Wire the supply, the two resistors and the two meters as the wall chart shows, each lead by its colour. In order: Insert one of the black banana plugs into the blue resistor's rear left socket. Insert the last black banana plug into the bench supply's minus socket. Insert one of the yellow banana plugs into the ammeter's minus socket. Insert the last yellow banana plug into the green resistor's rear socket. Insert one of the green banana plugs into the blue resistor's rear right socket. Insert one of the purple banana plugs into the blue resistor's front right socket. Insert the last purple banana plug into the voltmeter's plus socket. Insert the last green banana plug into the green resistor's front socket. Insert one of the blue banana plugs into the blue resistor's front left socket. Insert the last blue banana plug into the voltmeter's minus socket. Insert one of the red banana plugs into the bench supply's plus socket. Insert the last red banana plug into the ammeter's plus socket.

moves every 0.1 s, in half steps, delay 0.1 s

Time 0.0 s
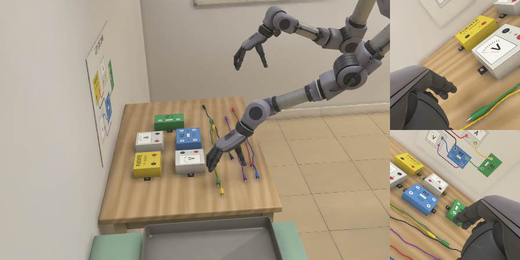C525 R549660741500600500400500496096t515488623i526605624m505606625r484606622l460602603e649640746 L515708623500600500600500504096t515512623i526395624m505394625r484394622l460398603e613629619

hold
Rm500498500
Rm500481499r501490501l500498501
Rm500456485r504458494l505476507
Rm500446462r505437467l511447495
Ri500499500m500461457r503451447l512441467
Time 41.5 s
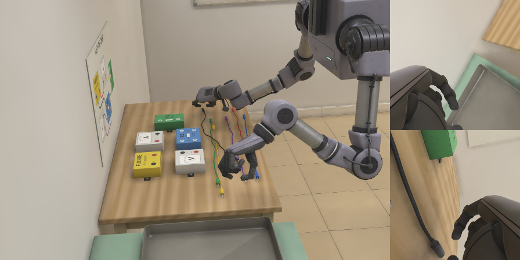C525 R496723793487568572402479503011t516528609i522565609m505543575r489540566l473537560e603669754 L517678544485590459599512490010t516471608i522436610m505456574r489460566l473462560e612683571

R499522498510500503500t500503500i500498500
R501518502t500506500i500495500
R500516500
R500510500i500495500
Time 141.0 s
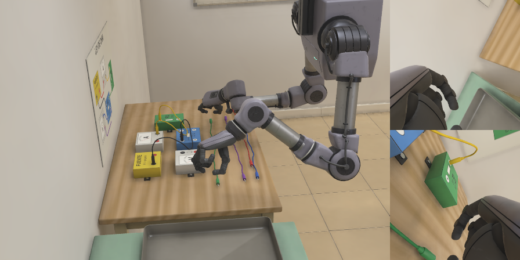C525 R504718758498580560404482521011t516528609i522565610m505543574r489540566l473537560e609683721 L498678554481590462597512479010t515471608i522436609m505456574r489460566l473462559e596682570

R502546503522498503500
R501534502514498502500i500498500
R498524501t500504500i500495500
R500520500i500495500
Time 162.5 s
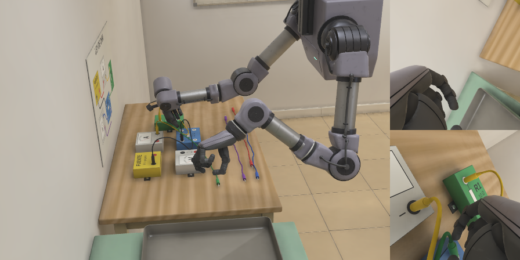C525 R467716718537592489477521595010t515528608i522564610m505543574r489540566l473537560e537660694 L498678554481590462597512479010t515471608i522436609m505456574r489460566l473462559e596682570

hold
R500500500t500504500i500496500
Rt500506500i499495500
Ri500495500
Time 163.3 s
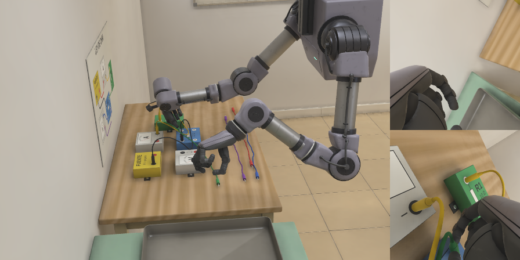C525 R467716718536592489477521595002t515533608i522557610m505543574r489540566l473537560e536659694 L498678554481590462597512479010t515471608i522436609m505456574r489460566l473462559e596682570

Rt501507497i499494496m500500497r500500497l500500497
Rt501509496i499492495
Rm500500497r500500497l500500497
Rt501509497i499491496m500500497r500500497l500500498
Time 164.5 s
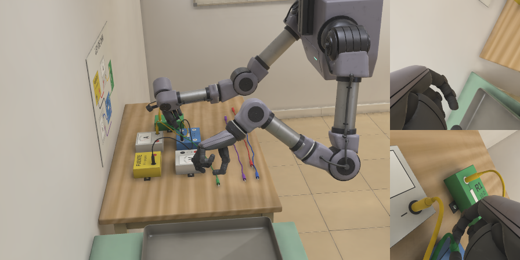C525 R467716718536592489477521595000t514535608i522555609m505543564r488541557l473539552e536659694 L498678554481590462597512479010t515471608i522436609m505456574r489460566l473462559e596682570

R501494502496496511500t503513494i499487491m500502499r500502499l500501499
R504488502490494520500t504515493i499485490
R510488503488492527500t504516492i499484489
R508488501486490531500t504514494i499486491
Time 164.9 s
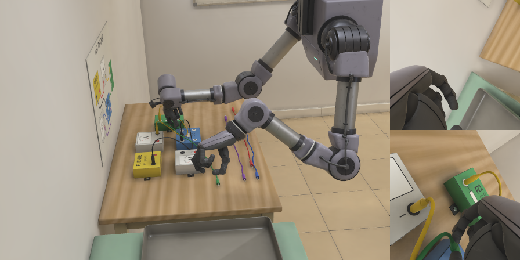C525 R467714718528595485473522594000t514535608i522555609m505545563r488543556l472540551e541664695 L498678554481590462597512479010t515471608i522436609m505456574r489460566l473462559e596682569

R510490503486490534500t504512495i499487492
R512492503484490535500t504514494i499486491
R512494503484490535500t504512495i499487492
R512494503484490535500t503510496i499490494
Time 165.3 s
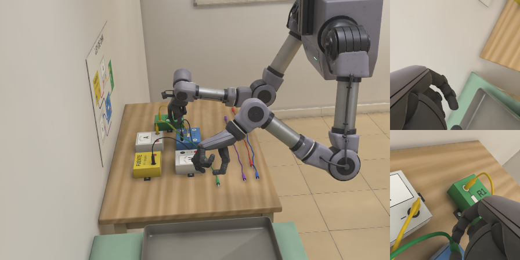C525 R468712718505597476460524588000t514535608i522555610m505545563r488543556l472540551e554674697 L498678554481590462597512479010t515471608i522436609m505456574r489460566l473462559e596682569

R511496504486492534500
R512498506486492534500i499489493
R514498505484490535500
R512498506484490535500t504512494i499487491
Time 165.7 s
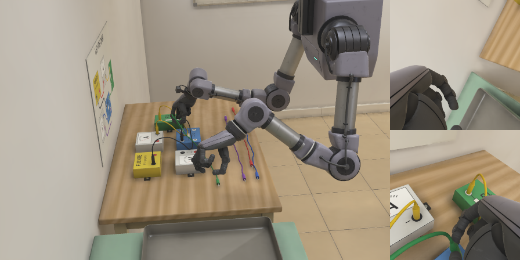C525 R470711718483592465448522583000t514535608i522555610m505545563r488543556l472540551e568681702 L498678554481590462597512479010t515471608i522436609m505456574r489460566l473462559e596682569

R512498506484490535500t504513494
R512500506484490532500t504515493i499485490
R511500504486492528500t504516492i499484489
R509500505490494523500
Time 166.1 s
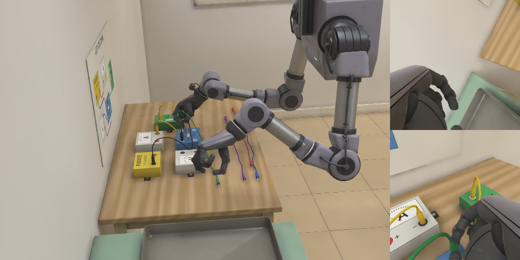C525 R472711719465581453437517576000t514535608i522555610m505545563r488543556l472540551e583684711 L498678554481590462597512479010t515471608i522436609m505456574r489460566l473462559e596682569

R504500502493496513500t504514493i499486490
Rt503509496i499490493l500501500
R500500500t503507497i499492495
hold
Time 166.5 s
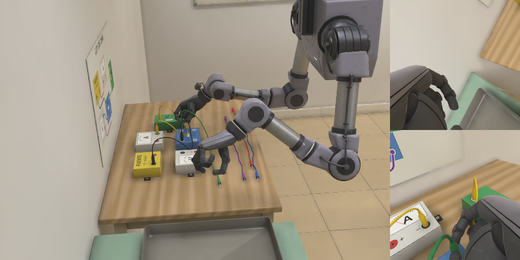C525 R472710719460576449434514574000t514535608i522555610m505545563r488543556l472540551e589684715 L498678554481590462597512479010t515471608i522436609m505456574r489460566l473462559e596682569

hold
R500502500495506504500
R500502500492512506500
R503506500491512505500
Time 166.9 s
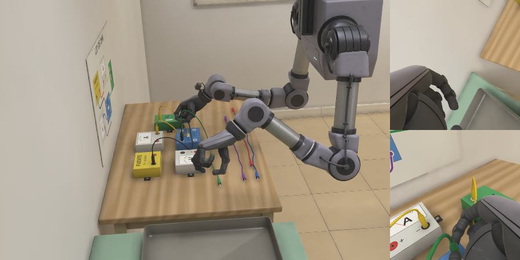C525 R472711719457574449436515575000t515534608i522555610m505545563r488543556l472541551e589685715 L498678554481590462597512479010t515471608i522436609m505456574r489460566l473462559e596682570

R500506500492508503500
R500510500
R500514500
hold
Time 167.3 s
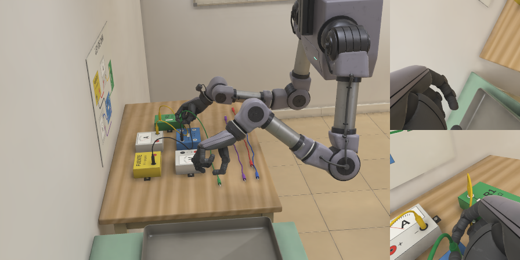C525 R472712719453571448440517578001t515534608i522555610m505545563r488543556l472541551e591685714 L498678554481590462597512479010t515471608i522436609m505456574r489460566l473462559e596682570

Rt501510496i499491495
Rt501512495i499490494
Rt502513494i499488492
R502506499500500500500t502515493i499487491
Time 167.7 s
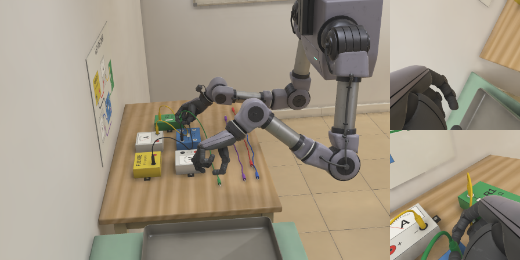C525 R472712719453571448440517578001t515534608i522554609m505545563r488543556l472541551e591685714 L498678554481590462597512479010t515471608i522436609m505456574r489460566l473462559e597682570

Rt503517492i499485490
R503502500
R503500500500500500500
R502498499499502506500
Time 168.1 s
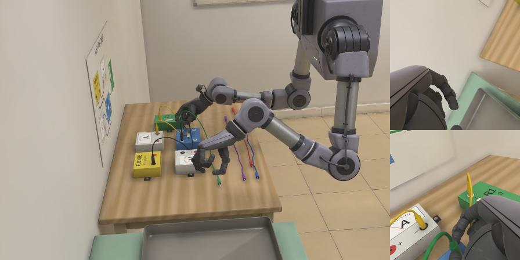C525 R472712719452571448440517578000t514535608i522555610m505545563r488543556l472541551e591685714 L498678554481590462597512479010t515471608i522436609m505456574r489460566l473462559e597682570

R502496499497502510500
R502496499499502508500t504511495i499488493
Ri499489493
hold
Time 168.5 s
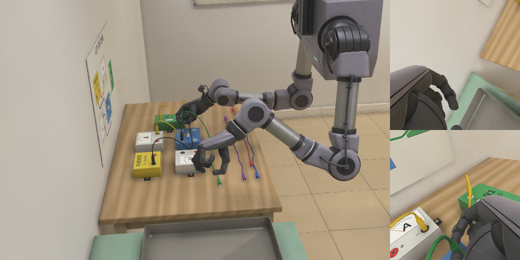C525 R472711719448568448440514579000t513536608i522554610m505545563r488543556l472541551e593685714 L498678554481590462597512479010t515471608i522436609m505456574r489460566l473462559e596682569

hold
R500500500494504499500
R498500501489508499500
R498500501484510499500
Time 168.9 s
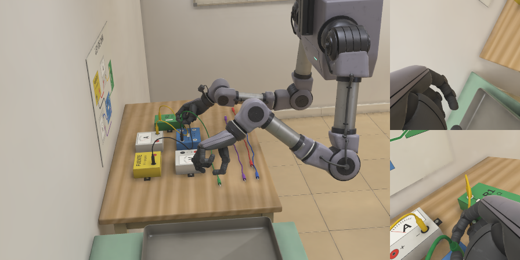C525 R472711719447567447441516579000t513536608i522554610m505545563r488543556l472541551e593685713 L498678554481590462597512479010t515471608i522436609m505456574r489460566l473462559e596682569

R500500503484510499500
R500500500489508499500
R500502497493506498500
R499508496
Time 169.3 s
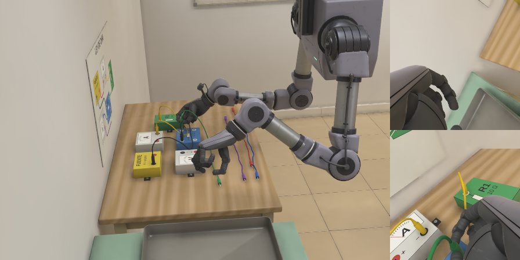C525 R472711719444562445447524581000t513536608i522554610m505545563r488543556l472541551e593685714 L498678554481590462597512479010t515471608i522436609m505456574r489460566l473462559e596682570

R500512500
R500508500
Rt503507497i499492495
hold
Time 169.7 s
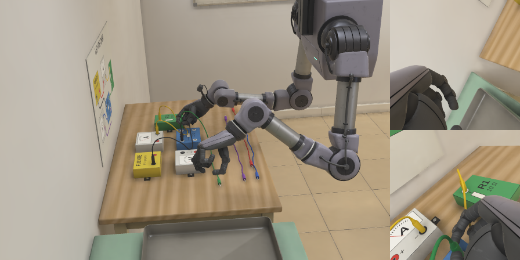C525 R472713719444562445447525581000t513536608i522554610m505545563r488543556l472541551e593685713 L498678554481590462597512479010t515471608i522436609m505456574r489460566l473462559e596682570

Rt503508497i499491495
R501502502502498499500t503510496i499489494
R502506499510490493500t505516492i499484489l500499501
R502508499517484487500t506522487i499479484
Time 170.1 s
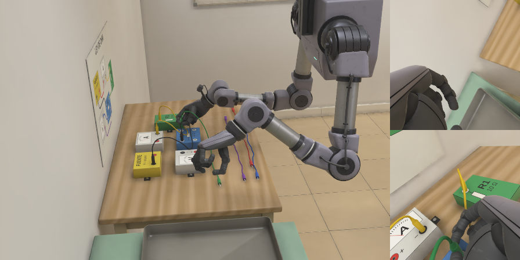C525 R472713719445563445447524581000t513536608i521554610m505545563r488543556l472541551e593685713 L498678554481590462597512479010t515471608i522436609m505456574r489460566l473462559e596682570

R502514499516486488500t506525485i498477481
R503520498510490490500t507528483i498475478
R504520499t509530480i498473475l500500499
R506522501t510531479i498473474
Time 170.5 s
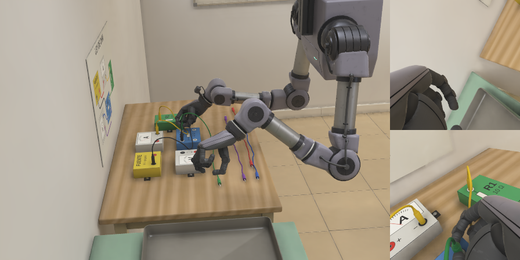C525 R472715718455571446441521578000t511537607i521552609m505545563r488543556l472540552e590685713 L498678554481590462597512479010t515471608i522436609m505456574r489460566l473462559e597682570

R508524501
R508526501
R510530503
R511530501i498474477
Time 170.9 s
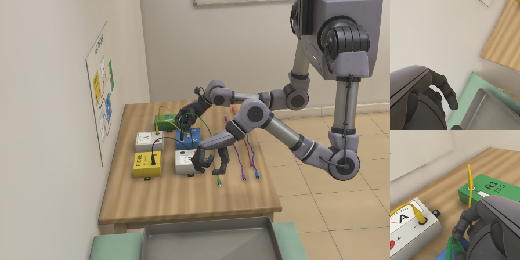C525 R471716718455571447441521578000t508537606i521552607m505545563r488543556l472540551e590685713 L498678554480590462597512479010t515471608i522436609m505456574r489460566l473462559e597682570

R511530501
hold
hold
hold
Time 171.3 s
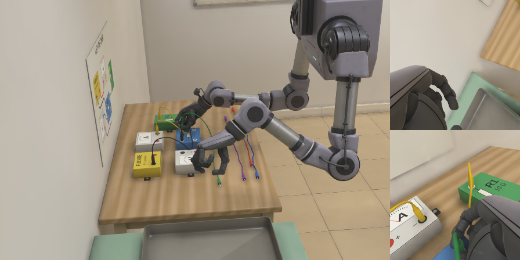C525 R471717717455572447441521578000t508539605i521551608m505545563r488543556l472540551e590685713 L498678554480590462597512479010t515471608i522436609m505456574r489460566l473462559e597682570

R507510502t513528482
R500500500t511521488i499481485m500499502r500499502l500500502
R500500500t508505498i500497496m500498507r500497506l501498505
Rt507493502i501510501m500500508r500498506l501497506
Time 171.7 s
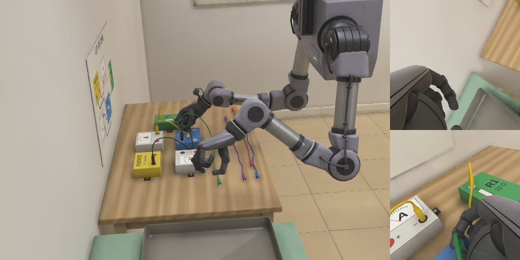C525 R471716717456572447442522578000t508539605i521551608m505544564r488542557l472540552e589685712 L498678554481590462597512479010t515471608i522436609m505456574r489460566l473462559e596682570

R501498502t507491503i501512502m500500509r500498507l501498506
R502492503501498502500t505497502i500505502r500499505l500500504
R503482508511490501500t502497501i500503501
R506476511518482501500t500496500i500503500
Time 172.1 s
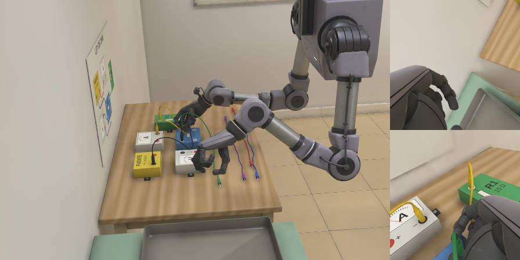C525 R472715718456573447440520578005t516532608i522561610m505544574r489540565l473537559e589685712 L498678554481590462597512479010t515471608i522436609m505456574r489460566l473462559e596682570

R505482509513486500500
R502494503504494499500
hold
hold
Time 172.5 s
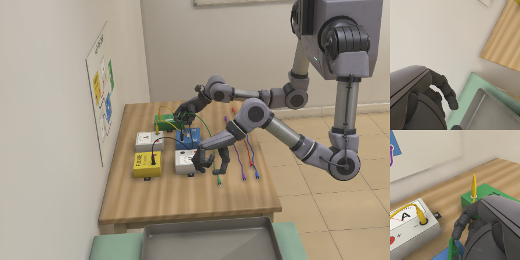C525 R473713719461577450434514574011t515528608i522564610m505544574r489540566l473538559e589685715 L498678554481590462597512479010t515471608i522436609m505456574r489460566l473462559e596682569

R499486498500502500500t500502500i500498500
R499474498497504500500t501505499i500497498m500500499
R498476497t500502500i500499500m500499500
Rt500504500i500497500
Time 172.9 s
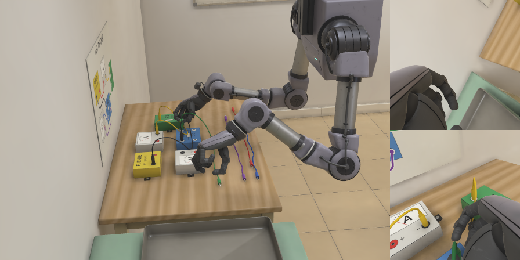C525 R472709719460576449435515575007t516531608i522562609m505544574r489540566l473538559e589685714 L498678554481590462597512479010t515471608i522436609m505456574r489460566l473462559e596682570

Ri500496501
Ri500495500
R498502501t500503500i500495500m500501500
R498504501i500495500
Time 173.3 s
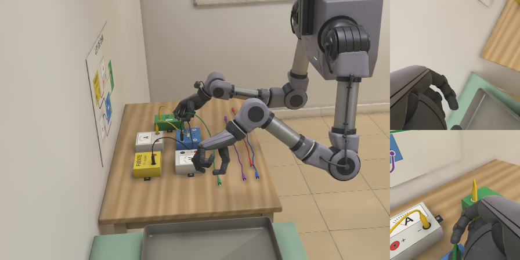C525 R472709719460576449435516575001t516534608i522558609m505543574r489540566l473538559e588684714 L498678554481590462597512479010t515471608i522436609m505456574r489460566l473462559e596682570

R500504500t500503500i500495500
R500504500t500503500i500495500
R500510500t500504500i500495499
R500514500t500504500i500495499
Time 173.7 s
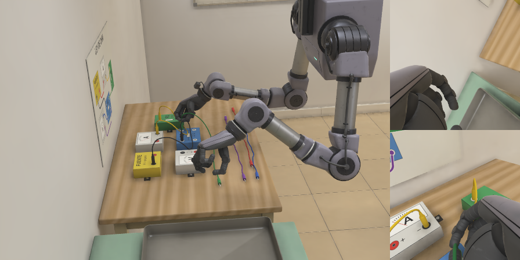C525 R472710719460576449435515575000t516537608i521552610m505544574r489540566l473538559e588684714 L498678554481590462597512479010t515471608i522436609m505456574r489460566l473462559e596682570

R504518499t500499500i500496499
R506522498t500502499i500497498
R508528497t501510495i499490493m500500497r500501498l500500498
R509530495t501517492i499486489r500500497
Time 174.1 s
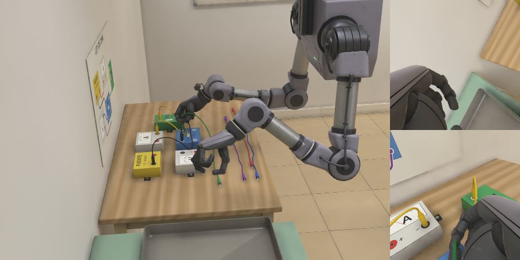C525 R472711719459576450435515575000t517538606i521549608m505544574r489540566l473538559e589684714 L498678554481590462597512479010t515471608i522436609m505456574r489460566l473462559e597682570

R512534496t501517492i499484488m500500497r500500497l500500497
R513538497t501517493i499485489m500500497r500500497
R512532499m500500497r500500497l500500498
R513532497m500500497r500500497l500500498
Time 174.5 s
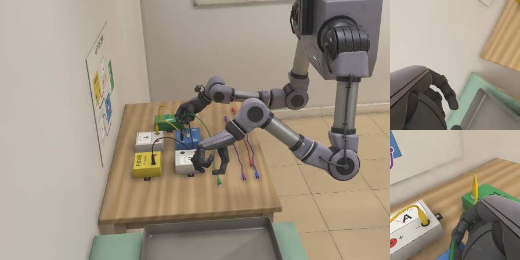C525 R472712718458576450435514575000t518539605i521548607m505544570r489540562l473538556e589685714 L498678554480590462597512479010t515471608i522436609m505456574r489460566l473462559e597682570

Rm500500497r500501497l500500498
Rm500500497r500501497l500501498
R512530499i499486491
R507516500t500511497i500493495m500500501r500499501l500500501
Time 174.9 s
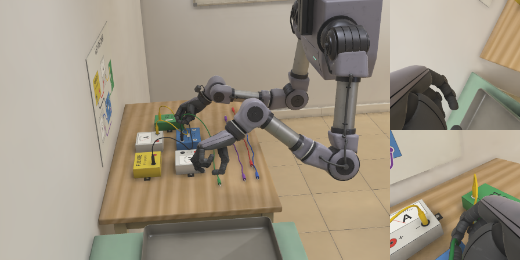C525 R472712718458576450435514575000t518539605i521548607m505544566r488541558l473538553e590685713 L498678554480590462597512479010t515471608i522436609m505456574r489460566l473462559e597682570

R504502502t499499501i501506500m500499505r500499506l500499504
R502498503t498490503i501515503m500500506r500498506l500499505
R504496505t498487504i501516503m500500506r500500506l500500505
R512484516t498488503i501513502m500500504
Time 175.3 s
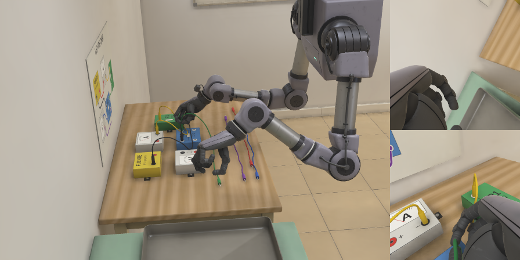C525 R472712719460577450435515575001t516535607i522558609m505544571r489539563l473537558e588685714 L498678554481590462597512479010t515471608i522436609m505456574r489460566l473462559e596682569

R520468525502498499500t499496501i500504500l500500501
R524450532514492495500
R528440534528486491500i500498500
R542458538539482488500
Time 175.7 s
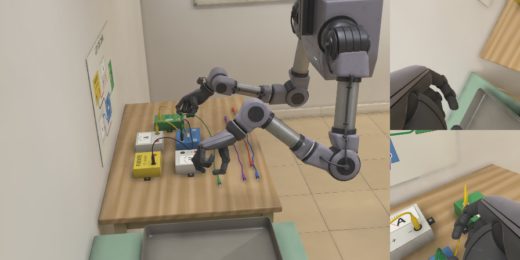C525 R477704724463581454433512573011t515528609i523565610m505543574r489540566l473538559e590684720 L498678554481590462597512479010t515471608i522436609m505456574r489460566l473462559e596682569

R555486546545480486500
R566506550547478486500t500501500
R567514552547478486500
R569516550546478485500
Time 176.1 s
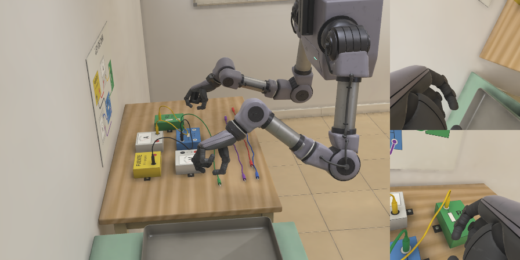C525 R489702735477595478423496564011t515528609i522564610m505543574r489540566l473538559e596683727 L498678554481590462597512479010t515471608i522436609m505456574r489460566l473462559e596682569

R568516549548478483500
R568518549549478485500
R568518549547478486500
R566518550546478485500
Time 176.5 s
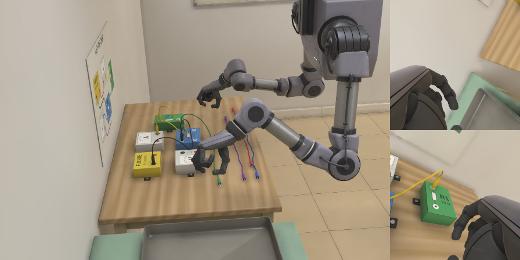C525 R504705747489599510413485547010t515529609i522564610m505543574r489540566l473538559e609680732 L498678554481590462597512479010t515471608i522436609m505456574r489460566l473462559e596682569

R566518550546478485500
R563520545545480486500
R558526539543480487500
R537534525533484490500
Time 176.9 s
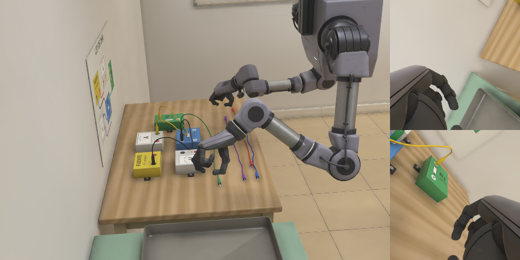C525 R518709758495591542405482527010t515529609i522564610m505543574r489540566l473538559e623674738 L498678554481590462597512479010t515471608i522436609m505456574r489460566l473462559e596682569

R517538512522490493500
R502526503512496496500
R500510500504498499500
hold
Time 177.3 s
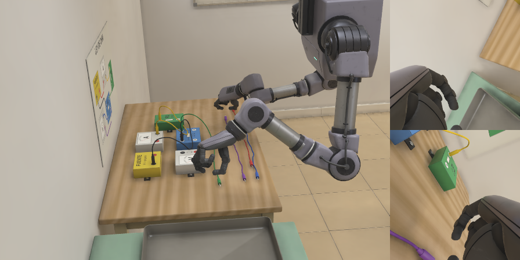C525 R522715761496584554403484518010t515529609i522564610m505543574r489540566l473538559e628674736 L498678554481590462597512479010t515471608i522436609m505456574r489460566l473462559e596682570

hold
R499514506510504503500
R500530513519506505500
R500546513525506509500
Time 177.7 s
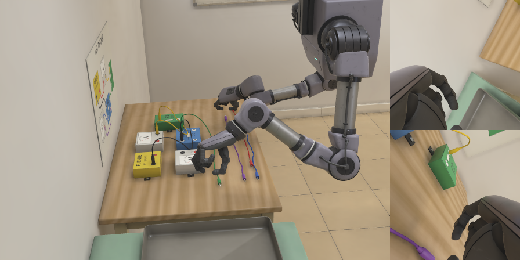C525 R522716763495581558403481518010t515529609i522564610m505543574r489540566l473538559e628674735 L498678554481590462597512479010t515471608i522436609m505456574r489460566l473462559e596682570

R499552511529506511500
R499544506523506507500
R500532500514504505500t501501500i500498500
R500524500507502502500t500504500i499495500
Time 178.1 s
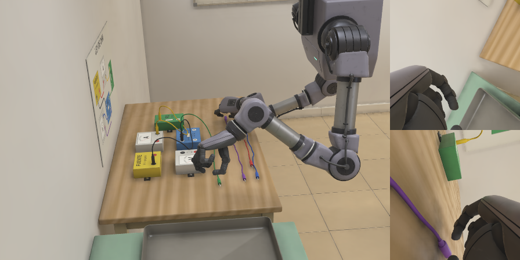C525 R522726765494569572406473519010t515529609i522564610m505543574r489540566l473538559e626677728 L498678554481590462597512479010t515471608i522436609m505456574r489460566l473462559e596682570

R500520500i499495500
R500512500t500504500i499495500
R501508502t502502500i500495500
R501506502t503502500i500495499
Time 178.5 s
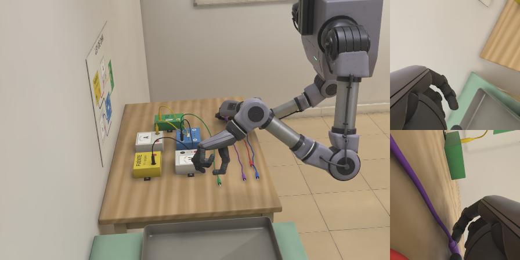C525 R521728765494568573406472518003t513533608i522558610m505543574r489540566l473538559e625678726 L498678554481590462597512479010t515471608i522436609m505456574r489460566l473462559e596682570

Rt502503500i499494500
Rt502499500i500499500
R504506499500500500500t502502499i500497498m500500499
Rt503505497i500495496m500500497r500500497l500500498
